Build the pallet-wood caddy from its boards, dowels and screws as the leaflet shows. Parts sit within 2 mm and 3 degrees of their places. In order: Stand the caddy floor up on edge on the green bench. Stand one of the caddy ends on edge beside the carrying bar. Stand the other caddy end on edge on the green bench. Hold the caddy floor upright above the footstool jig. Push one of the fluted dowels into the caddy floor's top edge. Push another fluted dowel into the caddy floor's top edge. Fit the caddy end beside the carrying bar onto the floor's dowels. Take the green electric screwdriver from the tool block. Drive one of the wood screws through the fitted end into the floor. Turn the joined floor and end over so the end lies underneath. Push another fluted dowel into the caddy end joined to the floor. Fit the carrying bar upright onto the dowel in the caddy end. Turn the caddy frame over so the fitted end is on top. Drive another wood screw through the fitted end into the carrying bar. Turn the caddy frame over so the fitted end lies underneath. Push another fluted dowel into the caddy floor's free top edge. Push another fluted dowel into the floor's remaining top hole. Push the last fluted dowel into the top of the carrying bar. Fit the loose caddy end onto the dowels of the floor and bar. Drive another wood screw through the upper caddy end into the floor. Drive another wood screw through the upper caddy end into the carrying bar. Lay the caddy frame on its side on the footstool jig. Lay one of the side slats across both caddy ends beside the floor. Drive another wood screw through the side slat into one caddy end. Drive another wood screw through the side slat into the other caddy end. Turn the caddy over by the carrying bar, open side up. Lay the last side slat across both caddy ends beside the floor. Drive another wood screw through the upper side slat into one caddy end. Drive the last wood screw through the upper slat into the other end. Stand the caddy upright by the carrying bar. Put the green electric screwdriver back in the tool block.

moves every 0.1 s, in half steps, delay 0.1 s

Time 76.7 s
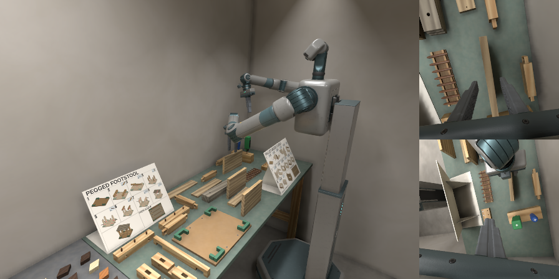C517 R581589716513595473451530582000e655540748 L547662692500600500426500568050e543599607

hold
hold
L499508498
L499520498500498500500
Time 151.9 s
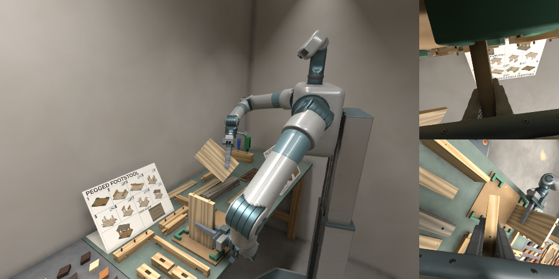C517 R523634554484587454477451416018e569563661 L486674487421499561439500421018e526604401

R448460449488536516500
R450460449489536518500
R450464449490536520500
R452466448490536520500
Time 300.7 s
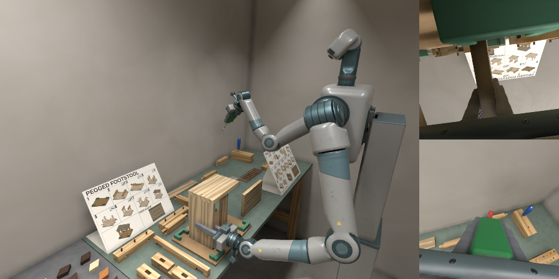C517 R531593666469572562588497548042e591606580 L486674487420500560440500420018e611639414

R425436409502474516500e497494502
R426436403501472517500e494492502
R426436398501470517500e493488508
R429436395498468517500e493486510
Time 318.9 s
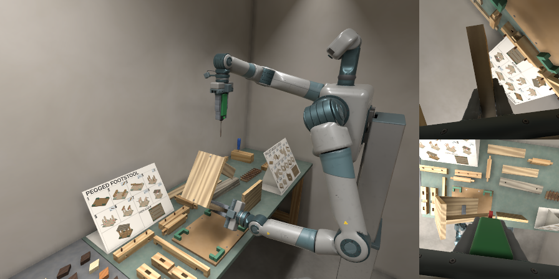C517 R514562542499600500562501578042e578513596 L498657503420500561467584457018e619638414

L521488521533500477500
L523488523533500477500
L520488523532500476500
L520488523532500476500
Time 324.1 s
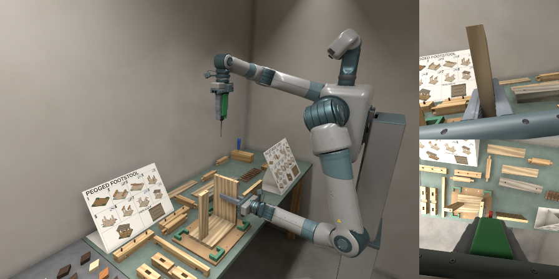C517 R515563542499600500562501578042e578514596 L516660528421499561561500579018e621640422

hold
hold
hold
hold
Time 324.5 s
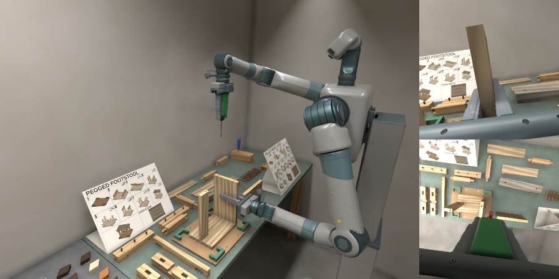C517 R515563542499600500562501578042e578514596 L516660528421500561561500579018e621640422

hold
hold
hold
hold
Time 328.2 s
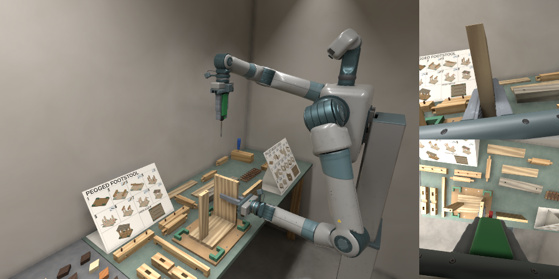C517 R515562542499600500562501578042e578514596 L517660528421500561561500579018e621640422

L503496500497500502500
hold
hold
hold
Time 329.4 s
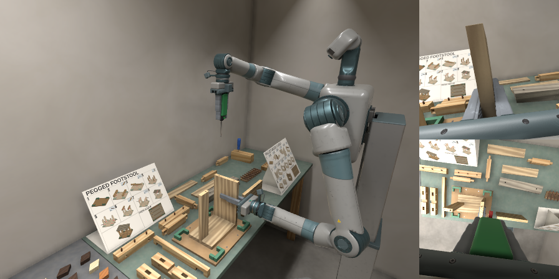C517 R514562542499600500562501578042e578514596 L517660528421500561561500579018e621640421

hold
hold
L503498500500500500526
hold
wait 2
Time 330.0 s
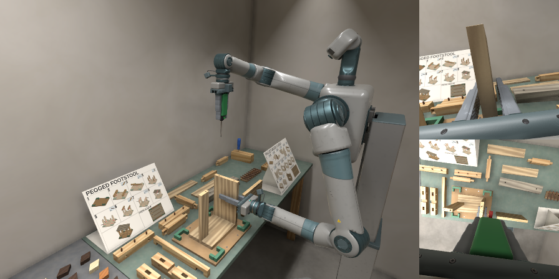C517 R514562542499600500562501578042e578514596 L517660528421500561561500579044e621640422

hold
L503502498500498500500
L502504496
L511504489500496500500
L525500480500498500500
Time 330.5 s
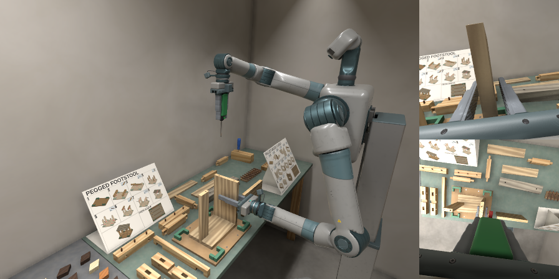C517 R514563542499600500562501578042e578514596 L517661527421500561561500579044e621640421

L547498466
L565496453
L579498442
L585496437
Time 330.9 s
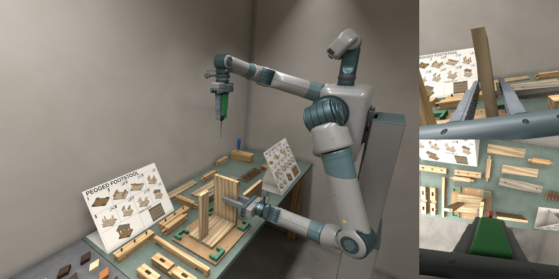C517 R514563542499600500562501578042e578514596 L524661521420500560560500580044e627635413

L584494433e523450419
L582488429e521446419
L575476424e519438417
L571464418e521430413
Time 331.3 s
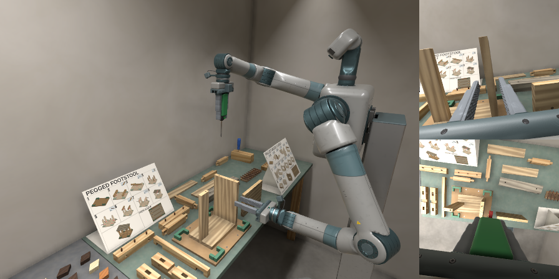C517 R514562542499600500562501578042e578514596 L539660509420501560560500580044e632626399

L564454413e519422413
L560450411e514420413
L548454425
L536466445
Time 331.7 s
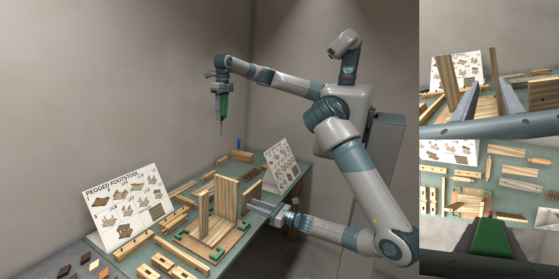C517 R514563542499600500562501578042e578514596 L548654496420501560560500580044e634615387

L521478469
L512490486
hold
hold
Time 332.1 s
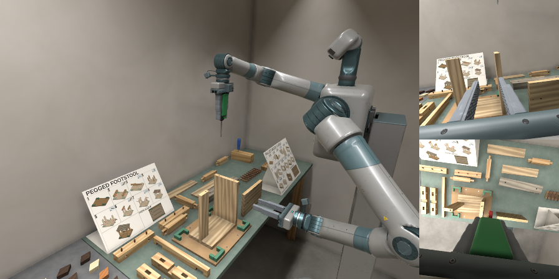C517 R514562542499600500562501578042e578514596 L553649489420500560560500580044e635608380

hold
R504496499
B501497500
B504491500
B509482500
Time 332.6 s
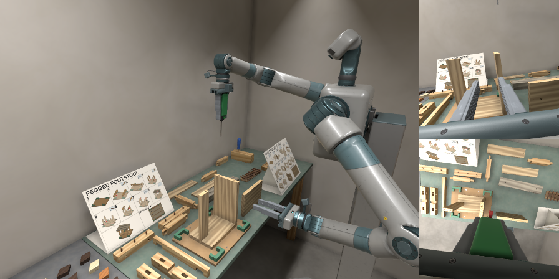C517 R514563542499600500562500578042e578514597 L553649489420500560560500580044e635608380

B513473500
B516464500
B519457501
B523451501
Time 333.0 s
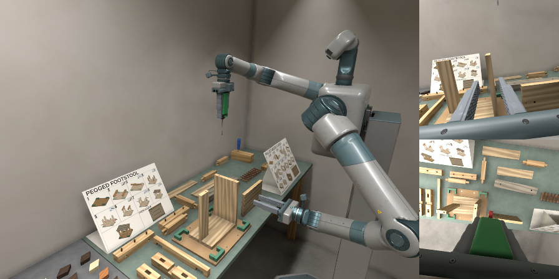C517 R517563556499600500562500578042e582514614 L556649503420500560560500580044e640608397

B525447500
B527443500
B528439501
B529437501
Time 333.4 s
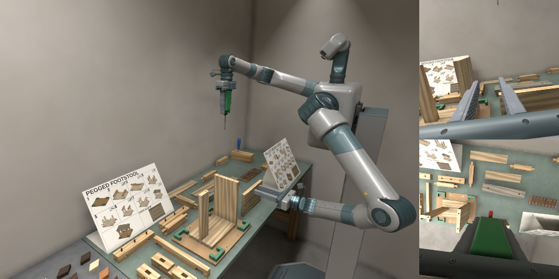C517 R522563578499600500562501578042e586514632 L561649525420500560560500580044e643608416

B529437500
B529438500
B528439501
B526442501
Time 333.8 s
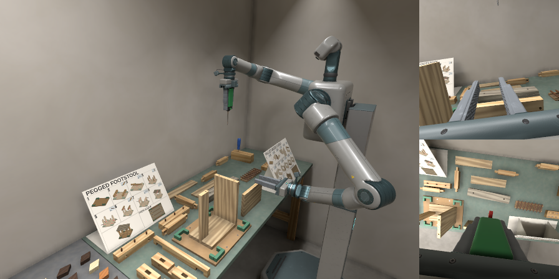C517 R529563611499600500562501579042e593514668 L568649558420500560560500580044e652608452

B524447500
B522453500
B519459501
B516466501
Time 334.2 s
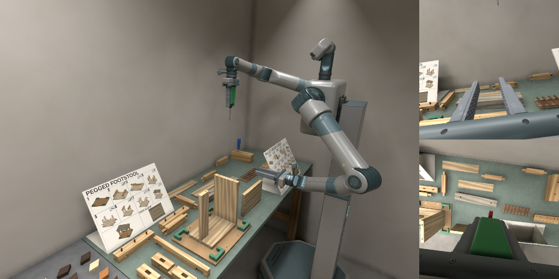C517 R534563632499600500562501579042e597514686 L573649579420500560560500580044e655608470

B512474500
B508482500
B504491500
hold
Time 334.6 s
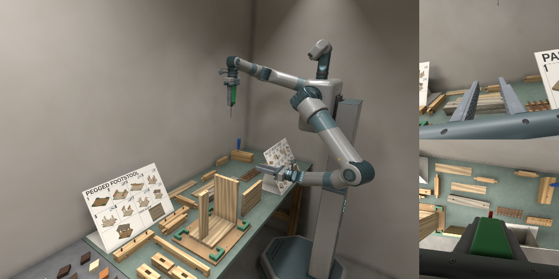C517 R537563646499600499562501579042e600514700 L576649593420500559559500580044e659608484

hold
hold
hold
hold
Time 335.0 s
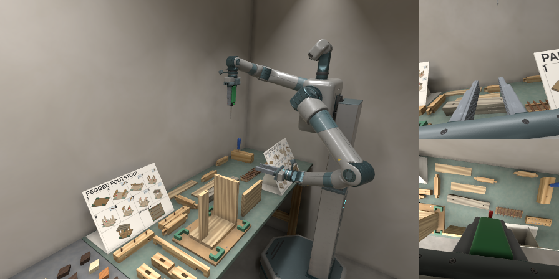C517 R537562644499600500562500579042e600514699 L576649591420500560560500580044e659608483

hold
hold
hold
hold
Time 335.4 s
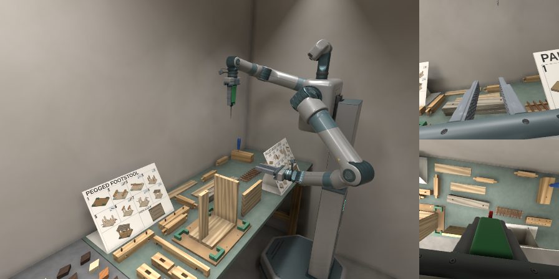C517 R537563646499600500562501579042e600514700 L576649592420500560560500580044e659608484

hold
hold
hold
hold
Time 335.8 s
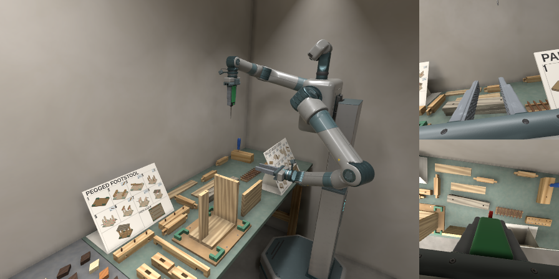C517 R537563645499600500562500579042e600514700 L576649592420500560560500580044e659608484

Le523500510
Le544500522
Le557498529
Le557498532
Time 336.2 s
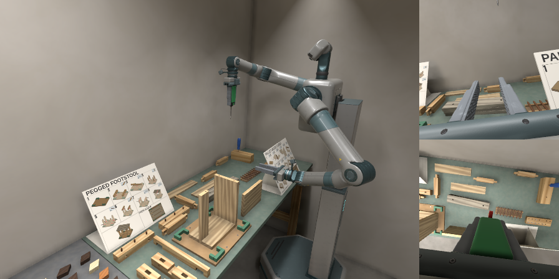C517 R537563645499600500562501579042e600514700 L576649592420500560560500580044e664608486

L504500502498502501476e538498524
L500500507496506501500e510502507
L499502516491514504500
L498504527485524506500
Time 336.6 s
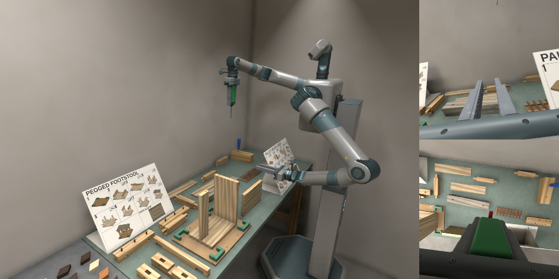C517 R537562645499600500562501579042e600514700 L576649592420500561561501580020e669607489

L495504534480532510500
L496504538477536510500
L497506540476538511500
L497506540476538511500
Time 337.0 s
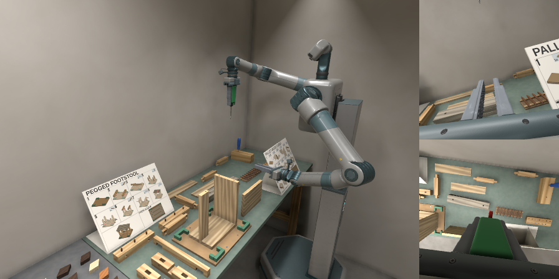C517 R536563645499600500562500579042e600514699 L574650598434505575574513565020e654608482

L497508540476538511500
L497506540476538511500
L497508540474538509500
L497508540474538509500
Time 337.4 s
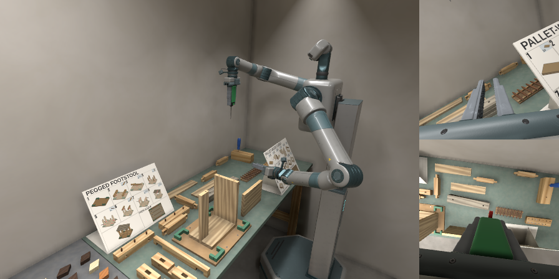C517 R537563645499600500562501579042e600514700 L573652604449512585585525547020e641608478

L497508540474538512500
L497508540474538512500
L499508541473538511500
L500508540474538509500
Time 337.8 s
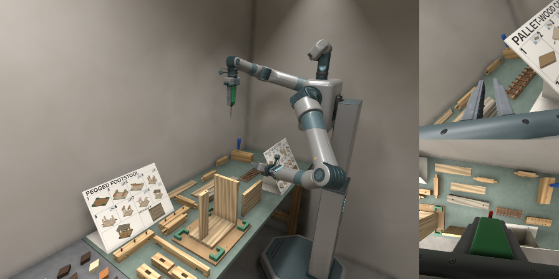C517 R537563645499600500562501579042e600514700 L572654612468523592590536522020e621608475

L500508540474538509500
L500508540474538509500
L500508543473538508500
L501508544472538506500
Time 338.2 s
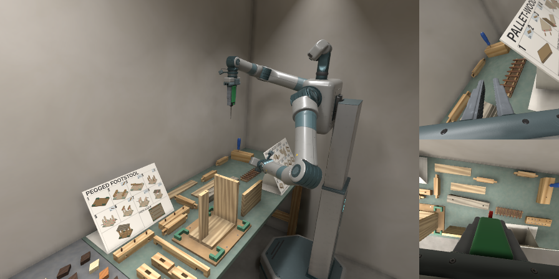C517 R537563645499600500562500579042e600514700 L572656620490537592590543492020e591605479

L501506544472538506500e356478559
L504506545472538503500e371484568
L505506546472538503500
L508504550473536501500
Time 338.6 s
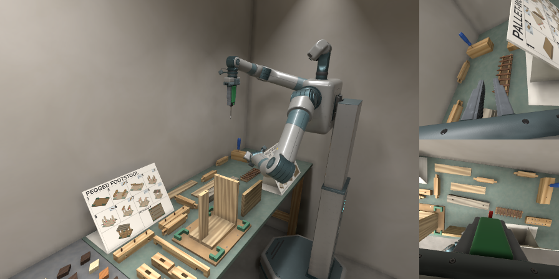C517 R537563645499600500562500579042e600514700 L571657628509552585584542465020e569603490

L510502553472536496500
L512500556472534493500
L515498559471534492500
L518498564470532487500
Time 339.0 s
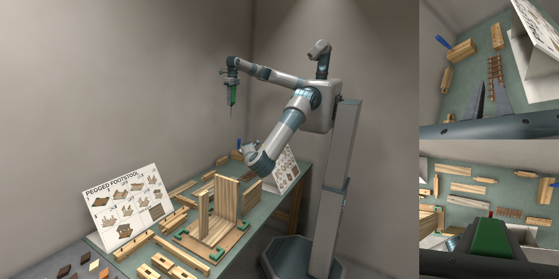C517 R537563645499600500562500579042e600514700 L572658636525563573576535445020e558605502

L521496567472530483500
L526494571471528479500
L529492571472524476500
L534488572472520473500
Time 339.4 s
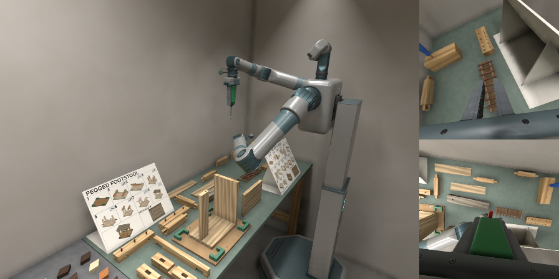C517 R537563645499600500562500579042e600514700 L575658647543571556566517427020e547610525

L538488574474516469500
L544486575475514467500
L548486577476512465500
L552484578478510464500
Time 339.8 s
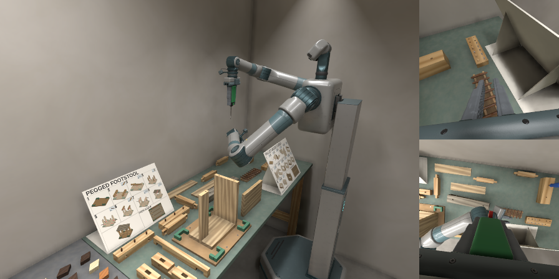C517 R537563645499600500562501579042e600513700 L582657662564568537558490419020e543613555

L557486582479506463500
L563486586479502463500
R504496499 L570490592479498466500
L578494596480494470500
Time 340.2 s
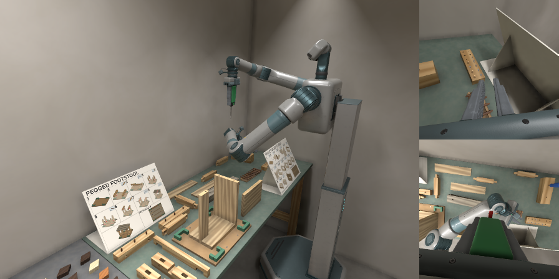C517 R537563645499600500562501579042e600513700 L590655674578557527550470419020e546616571

L581500597481490482500
L583508593482486493500
L578516586483482508500
L571524574483482521500
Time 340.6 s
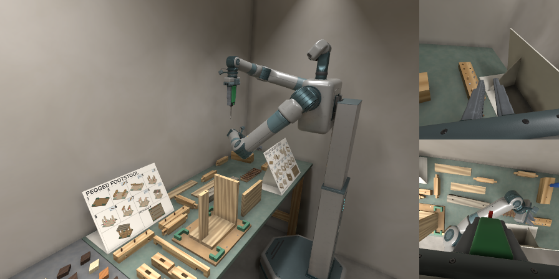C517 R537563645499600500562501579042e600513699 L603655691584549524548453426020e554618590

L559528561483482531500e514482558
L549528548482482536500e506476554
L540528540483482538500
L534526532483484538500
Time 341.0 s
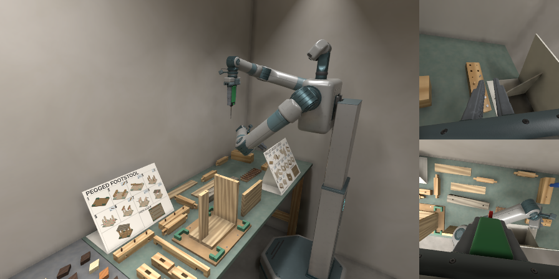C517 R537562645499600500562501579042e600513699 L614660703573563526562454437020e557616600

L529526525482486539500
L527526522482486539500
L523526517482486539500
L522524516482486539500
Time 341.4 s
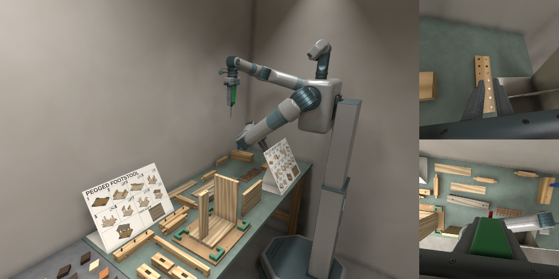C517 R537563645499600500562501579042e600513699 L619665708554580524577464448020e559612610

L519522515479488539500
L518520514479486539500
L517520512479486539500
L517520509479486539500
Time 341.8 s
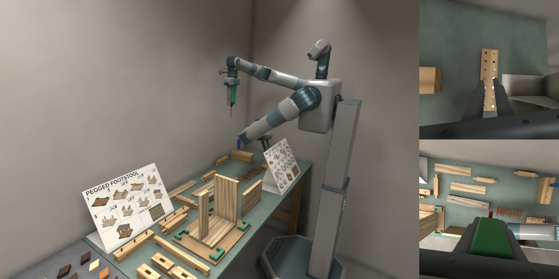C517 R537563645499600500562501579042e600513699 L622669711533593517588477458020e565608622

L516520508478486537500
L516522508478486534500
L512530506482488529500
L510542503487492522500
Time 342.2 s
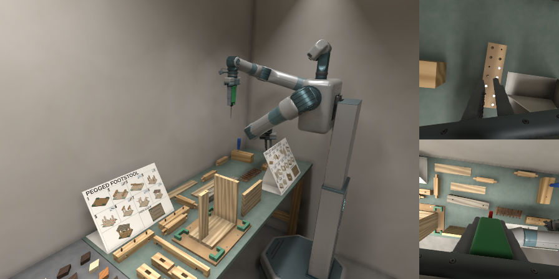C517 R537562645499600500562501579042e600513699 L625674713508600505595494469020e580602637

L506548501492494513500
L503544498
L502530499
L500514497501500502500
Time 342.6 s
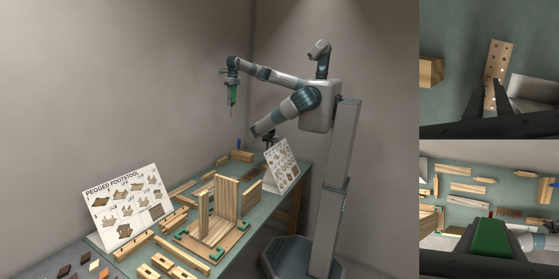C517 R537562646499600500562501579042e600513699 L626682713500600500596500473020e586603639

hold
hold
hold
hold
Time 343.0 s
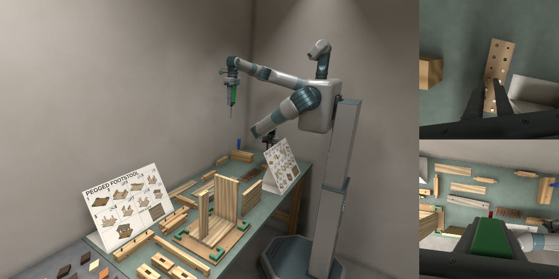C517 R537563646499600500562501579042e600513699 L626683713500600500596500472020e586604639

hold
L500498497
L499498496
hold
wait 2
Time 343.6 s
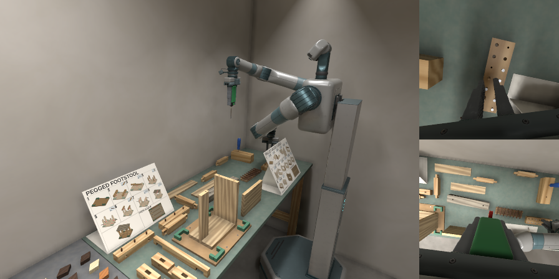C517 R537563646499600500562501579042e600513699 L626683713500600500596500473020e586604639

hold
L505498496 B501500500
L508498494 B504500500
L513500490 B507500500
L516500488 B509500500
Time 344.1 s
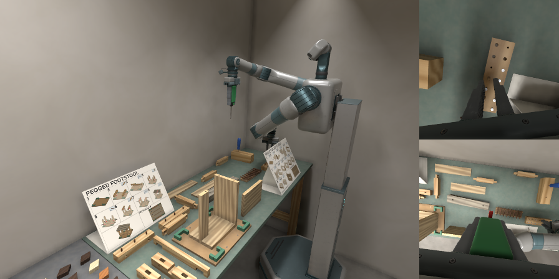C517 R536562646499600500562501579042e599513700 L626683713500600500596500473020e585604640

L519500483e498502497 B511500500
L524498479 B513500500
L527498477 B514500500
L530498477 B515500500
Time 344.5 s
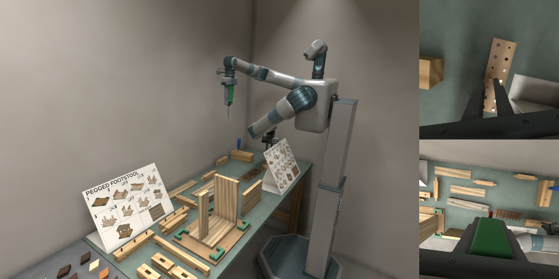C517 R532563649499600500562501579042e596514703 L625683713500600500596500473020e582605641

L532498476 B515500500
L530498477 B515500500
L529498475 B514499500
L526498478 B513499500
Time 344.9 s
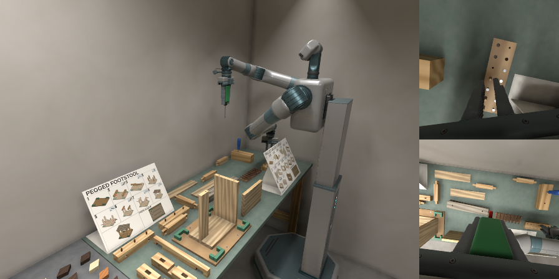C517 R526563654499600500562501579042e590513707 L625683714500600500596500473020e577607645

L525498481 B511500500
L521498484 B509500500
L515498486 B507500500
L510498490
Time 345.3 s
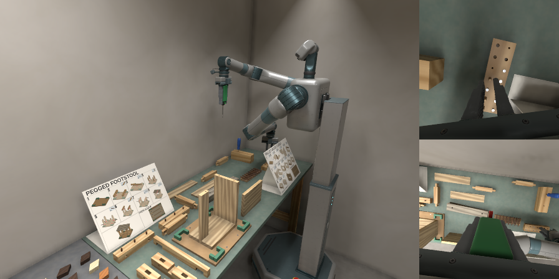C517 R523563656499600500562501579042e587513710 L625683714500600500596500472020e575608646

hold
hold
hold
hold
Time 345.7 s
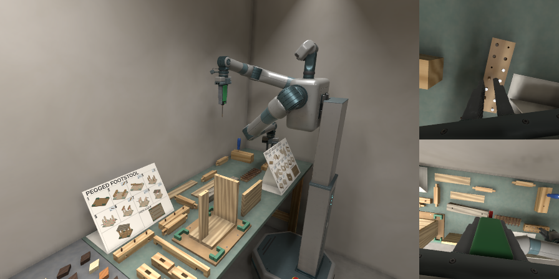C517 R523562656499600500562501579042e586513710 L626683713500600500596500472020e574609646

hold
L499506498
L499514498
L499528496
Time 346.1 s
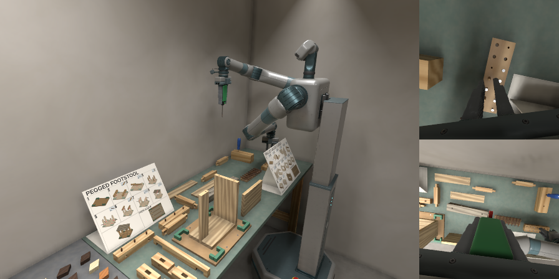C517 R523563656499600500562501579042e586514710 L625684713500600500596500473020e574609646

L499536496e502502499
L500540497e498492507
L500536497e495482514
L502528499e495482514
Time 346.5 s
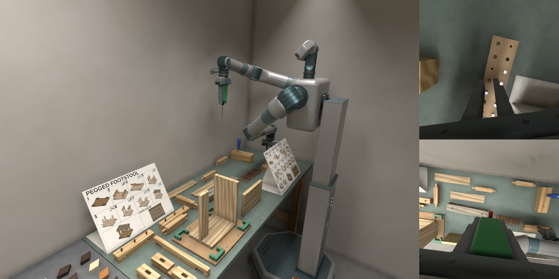C517 R523562656499600500562501579042e586513710 L625690713500600500596500472020e575609646

L502518499e496484511
Le495490506
L500502497
hold
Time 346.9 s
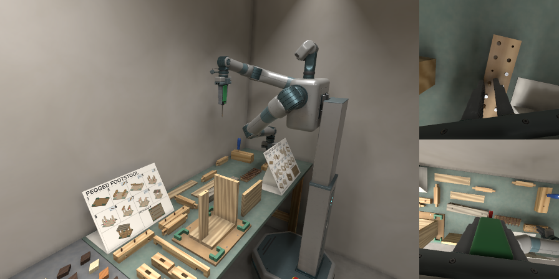C517 R523563656499600500562501579042e586514710 L625693713500600500596500473020e574607648

L500498497500500500480
hold
hold
hold
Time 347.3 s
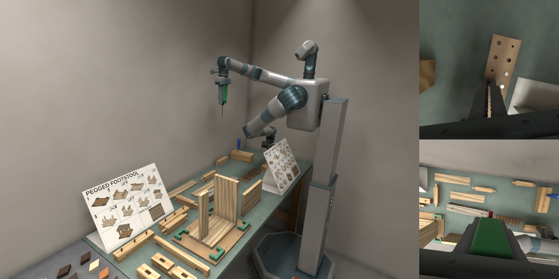C517 R523563656499600500562501579042e586514710 L625693713500600500596500473006e574607648

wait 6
R497488500 L502494499
R492482503e501482492 L502488499
R488476504e503472488 L502476499
R488478504e503472488 L500464497
